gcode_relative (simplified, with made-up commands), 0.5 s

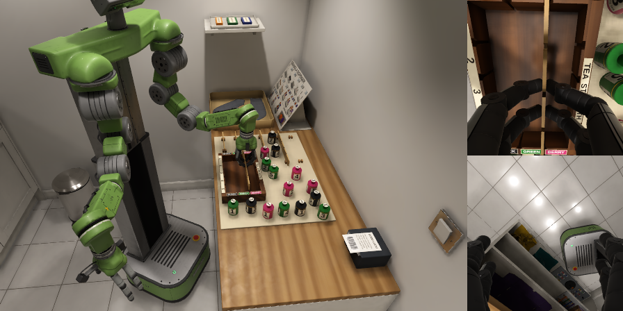R 311 -525 133, 0 0 -100, -98 17 0, 126, tips 18 -74 147, 18 74 147, -18 74 147, -18 -74 147. L 446 169 103, 0 0 -100, 87 49 0, 0, tips 18 5 146, 18 -8 146, -18 -8 146, -18 5 146. Base. Camera 816 -801 992, -31 71 -63, 91 41 0

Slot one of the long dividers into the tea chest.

T2 G91 G1 X1.0 Y2.3 Z-11.7 A-1.4 B-0.8 C0.5 S0.0
